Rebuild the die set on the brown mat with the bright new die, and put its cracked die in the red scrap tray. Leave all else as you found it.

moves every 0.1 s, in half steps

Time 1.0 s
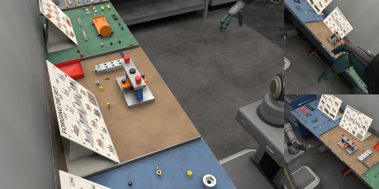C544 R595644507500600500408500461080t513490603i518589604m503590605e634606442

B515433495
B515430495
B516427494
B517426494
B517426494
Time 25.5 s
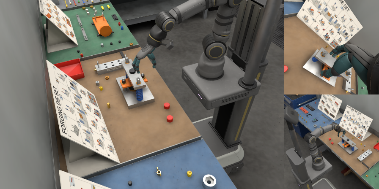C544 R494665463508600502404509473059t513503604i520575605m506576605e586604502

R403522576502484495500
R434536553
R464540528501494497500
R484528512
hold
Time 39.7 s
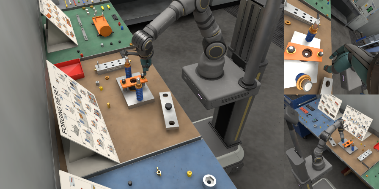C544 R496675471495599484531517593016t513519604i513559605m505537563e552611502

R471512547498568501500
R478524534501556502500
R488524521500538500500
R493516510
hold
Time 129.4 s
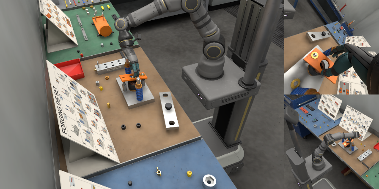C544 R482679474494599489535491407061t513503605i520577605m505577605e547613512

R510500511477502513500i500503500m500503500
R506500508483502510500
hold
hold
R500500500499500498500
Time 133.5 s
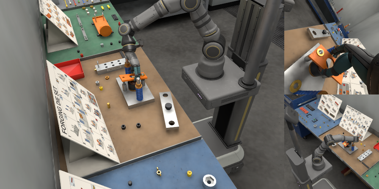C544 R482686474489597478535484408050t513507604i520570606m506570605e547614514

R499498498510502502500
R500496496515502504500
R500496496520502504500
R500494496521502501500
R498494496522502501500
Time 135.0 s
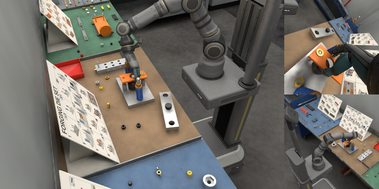C544 R482685474492600498535501406050t513507605i520570606m506570605e547613510

hold
hold
R500496500501500497500
R500494500502500495500
R498492501503500492500
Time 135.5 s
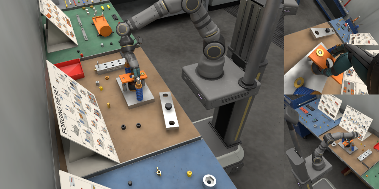C544 R482685474493600498534501406050t513507605i520570606m506570606e547614510

R498492501504500489500
R498492501504500489500
R497492499504500489500
R497490499503500492500
R498490501501500493500
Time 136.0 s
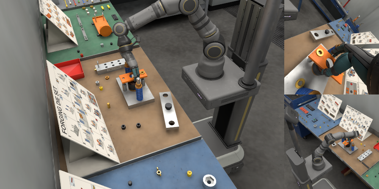C544 R482684474500600501535501406050t513507605i520570606m506570606e544615510

R498490501
R500486500501500497500
R500486500
R500484500
R500486500
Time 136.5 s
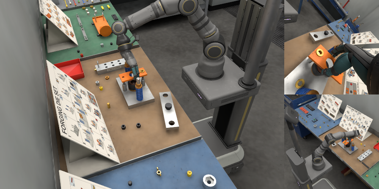C544 R482682474502600502535501406050t513507605i520570606m506570606e543616510

R500486500
R500488500
hold
hold
hold
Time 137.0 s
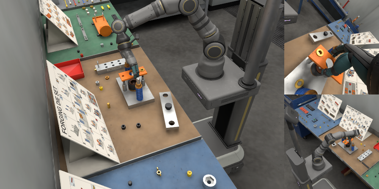C544 R482680474502600502535501406050t513507605i520570606m506570606e544615510

R501470497
R499442489500502500500
R499412461500506500500
R499406426500512500500
R498426386500514500500
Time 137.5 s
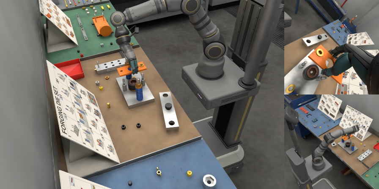C544 R482668466502600502531501405050t513507605i520570606m506570606e545614508

R499454359501516502500
R500478343501516502500
R499492337498518501500
R498504335498518501500
R496520341498520501500
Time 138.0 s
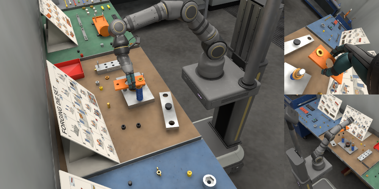C544 R481664435502600502520501402050t513507605i520570606m506570606e541618498

R498554358499518503500
R498588382499516503500
R500620423499512503500
R499636456498510501500
R500634485
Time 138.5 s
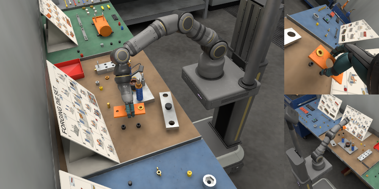C544 R480685415502600502510502401050t513507605i520570606m506570606e536626487

R500620496
R499596503
R499572503
R500550504
R499532503t501521497i499490499m499491498
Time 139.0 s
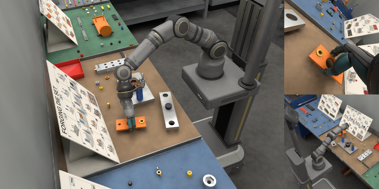C544 R480702415502600501509501400050t513507605i520570606m506570606e532630487

R501518502t500507500i500497500m500497500
R501506502501502502500t500499500i500501500m500501500
Rt500499500i500501500m500501500
R501498502500500500500t500499500i500502500m500502500
Rt500498500i500502500m500502500
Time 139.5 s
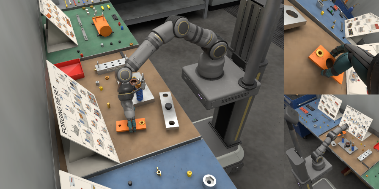C544 R480704415502600502509501400055t513505605i520572606m505573606e531631487

Rt500494500i500505500m500505500
Rt500493500i500507500m500507500
Rt500495500
hold
hold
Rt500501500
R499498503
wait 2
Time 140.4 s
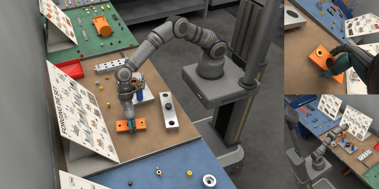C544 R480704415502600501509501400068t513499605i520580606m506580606e531631487

R501474502
R501448502t500498500i500502500m500502500
R501418502500502500500
R500402504500504500500
R500382513500508500500
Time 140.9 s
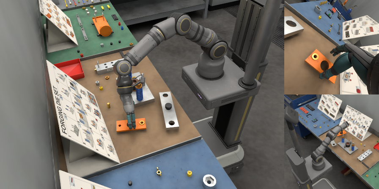C544 R480693415502600501508501400072t513497605i520582606m506581606e534627488

R499370531500514500500
R499376564500522500500
R499396598498528501500
R498432629498532501500
R498462647498534501500
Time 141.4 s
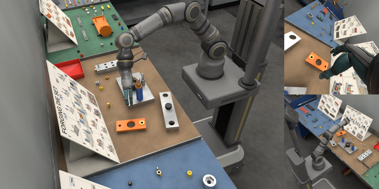C544 R480671428501600500493500400072t513497605i520582606m506582606e545616496

R497484656500534500500
R499496659500534500500
R498506657502534499500
R500516652500534500500
R498540629502530499500
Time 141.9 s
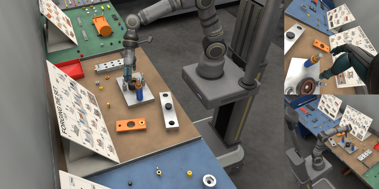C544 R481670460500600500469500405072t513497605i520582606m506582606e560607505

R499562598500524500500
R499572560502516499500
R499566531502510499500
R500544513
hold
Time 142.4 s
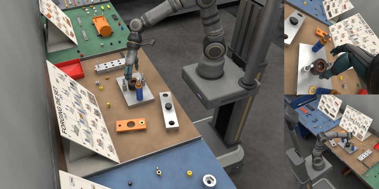C544 R481682473500600500458500409072t513497605i520582606m506582606e561607507

hold
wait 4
R497500499
hold
hold
hold
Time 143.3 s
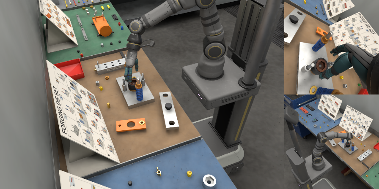C544 R481683473500600500458500409072t513497605i520582606m506582606e561607507

hold
R500522500
R499544498
R499562498
R499562498
R500552500
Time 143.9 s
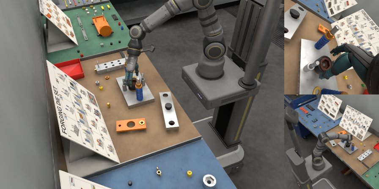C544 R481691473501600500458500409072t513497605i520582606m506582606e557608507

R500540500t500502500i500499500m500498500
R498524501t500504500i500496500m500496500
R498512501498502501500t500504500
Rt500504500i500497500m500496500
R499500503501500502500t500504500i500497500m500496500
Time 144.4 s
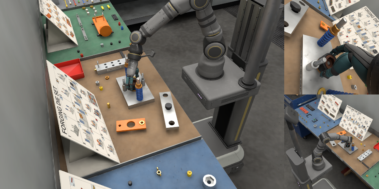C544 R481696473500600500458500409063t513501605i520578606m505577606e555609508

Rt500504500i500497500m500496500
R500498500500500500500t500501500i500497500m500495500
R500498500500500500500t500498500i500497500m500495500
Ri500497500m500495500
R500500500i500497500m500495500
Ri500497500m500500499
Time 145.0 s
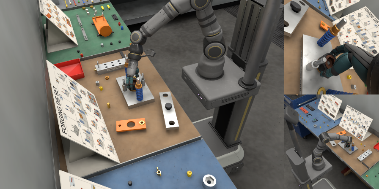C544 R481696473500600500458500409056t513501605i520572606m505569606e555609508

Rt500499500i500496500
Ri500496500
R498494501i500496500
R498490501t500503500i500499499m500498500
R498482501t500511500i499496499m500494499
R500476500t501519500i499492499m500491499
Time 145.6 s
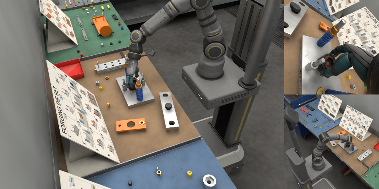C544 R481695473500600500458500409052t513503605i520568605m505569605e556609508

R500470500t501520499i499490499m500491498
R500464500t501521498i499488499m500489498
R500460500
R498462501
hold
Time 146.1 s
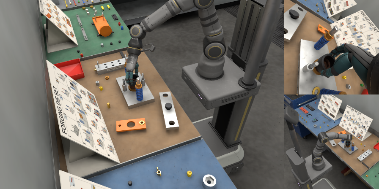C544 R481688473500600500458500409051t513504605i520567605m506568605e559608507

R498486501
hold
hold
hold
R503472501500496500500
R508444503500492500500
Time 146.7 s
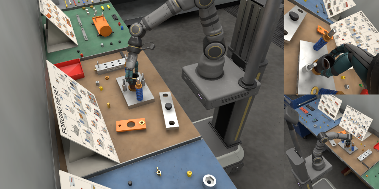C544 R481685473500600500459500409051t513504605i520567605m506568605e560607507

R525410511500482500500
R550398518500472500500
R585414531500458500500
R613450540502446499500
R620510544501442497500
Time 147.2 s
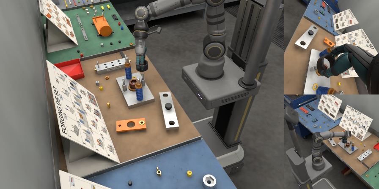C544 R495670477499600501482500402051t513504605i520567605m506568605e571605506

R608564538501444497500
R576606526499456498500
R545626516499470498500
R521624508501482497500
R508612503
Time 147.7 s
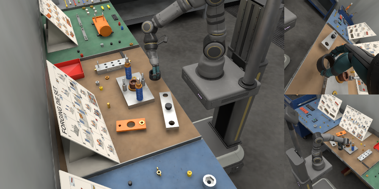C544 R507691482500600500508500400051t513504605i520567605m506568605e571605507

R503588501
R500566500500498500500
R500542500
R500530500t500516499i499492499m500492498
Rt500505500i500497500m500497500
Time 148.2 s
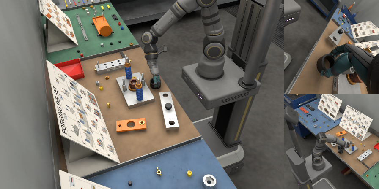C544 R508703482500600500509500400051t513504605i520567605m506568605e563606508

Rt500499500i500501500m500501500
Rt500499500i500502500m500502500
Rt500499500i500502500m500502500
Rt500498500i500503500m500502500
Rt500495500i500507500m500507500
Rt500492500i500512500m500511500
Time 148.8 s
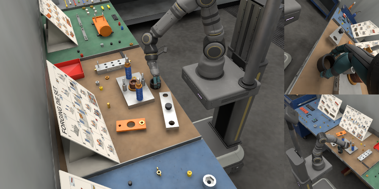C544 R508704482500600500509500400060t513499604i521572605m506572605e562607508

Rt500496500
Rt500500499
Rt500503500
R498488501
R498468501
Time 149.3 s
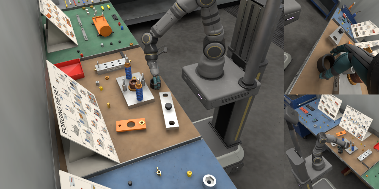C544 R508703482500600500509500400072t513497604i521582605m506581605e562607508

R498442501500502500500t500505500i499496500m500495500
R497422499500506500500
R485408496500514500500t500505500i500496500m500495500
R466400489500526500500t500503500i500496500m500497500
R435410479500540500500t500505500i500498500m500497500
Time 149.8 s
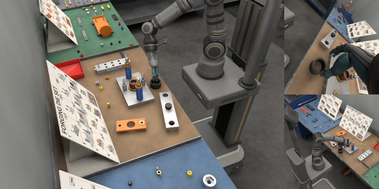C544 R506688481500600501502501400061t513503605i520577605m506576605e571605507

R408434468500552500500t500502500m500499500
R390462463497556499500t500505500i500498500m500497500
R387484462497554499500t500499500i500499500m499500500
R403502468498546501500m500501500
R430518477499536503500m500501500
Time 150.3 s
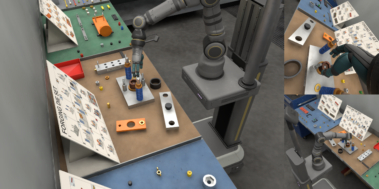C544 R486680475501600500467500405056t513505605i520575605m505574605e564606507

R458526486499524503500
hold
hold
hold
R498502501
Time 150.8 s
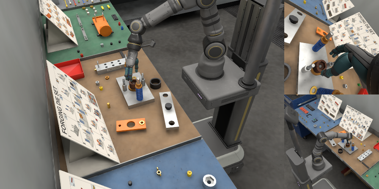C544 R481683473500600500458500409057t513504605i520575605m505574605e561607507

hold
R498504501
R498520501
R497540499
R497556499
R497562499
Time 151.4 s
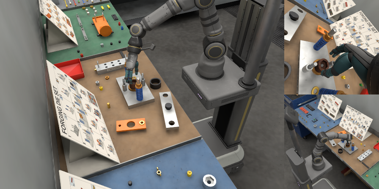C544 R481688473500600500458500409057t513504605i520575605m505574605e559608507

R498556501
R498542501t500503500i500498500m500497500
R498524501t500505500i500496500m500495500
Ri500496500m500495500
Rt500505500i500495500m500495500
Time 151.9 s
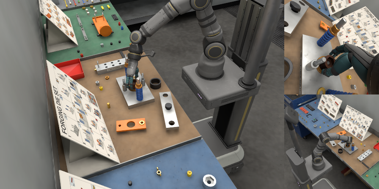C544 R480696473500600500458500409050t513508605i520571605m505570605e555609507

Rt500504500i500495500m500495500
Rt500504500i500495500m500495500
Rt500499500i500495500m500495500
R500500500i500495500m500495500
Ri500495500m500495500
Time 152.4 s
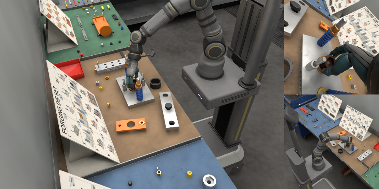C544 R480696473500600500458500409041t513509605i520563606m505563605e555609507

Ri500494500m500501500
Rt500502500i500499500m500499500
Rt500510499i500496499m500496499
Rt501516498i499494498m500492498
R499496503t501513498m500494498
R498490501t501514498i499493499m500493498
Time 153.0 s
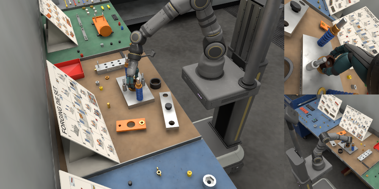C544 R481696473500600500458500409037t513511604i520561605m505562605e555609507

R498480501
R500472500t501516498i499492499m500492498
R500466500t501518497i499491498m500491497
R500466500t501520497i499490498m500490497
R500474500
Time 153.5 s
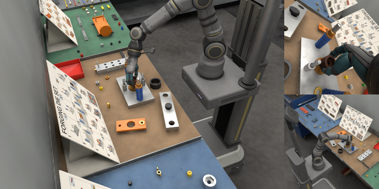C544 R480691473500600500458500409037t513512604i520561605m506561605e557608507

R500484500
hold
hold
hold
R496474502500504500500
R493450503500512500500
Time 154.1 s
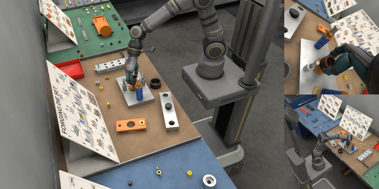C544 R481689473500600500458500409037t513512605i520561605m506561605e558608507

R480420509500522500500
R465408514500532500500
R442414523500546500500
R426432530500558500500
R409458536500566500500
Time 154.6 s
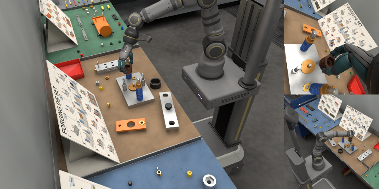C544 R473673476500600500437500422037t513512605i520561605m506561605e562607506

R398478541500568500500
R393492541500566500500
R398500541500562500500
R419514531501550502500
R446524521501536502500
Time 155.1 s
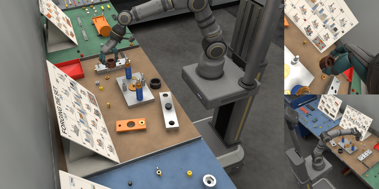C544 R453671484501600500410501457037t513512605i520561605m506561605e552611505

R472524511501520502500
hold
hold
R500500500500502500500
hold
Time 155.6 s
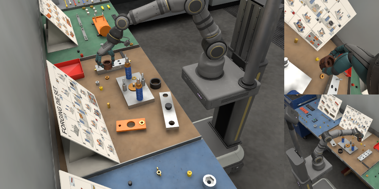C544 R449675486500600500406500465037t513512605i520561605m506561605e549612504

R500498500
hold
B500497500
B500486500
B500472500
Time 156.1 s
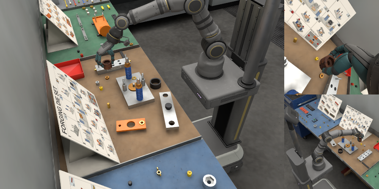C544 R449675488500600500406500466037t513512605i520561605m506561605e549612505

B500457499
B500446499
B500439499
B500436499
B501437499
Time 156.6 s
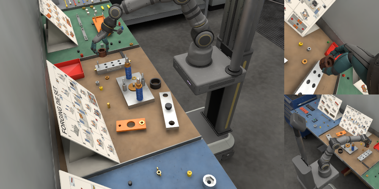C544 R439675516500600500406500466037t513512605i520561605m506561605e540612531

B501443500
B500453500
B500466500
B500481499
hold
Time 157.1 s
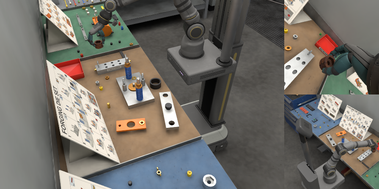C544 R432675534500600500406500466037t513512605i520561605m506561605e532612551

hold
hold
hold
R496496502
R483484492
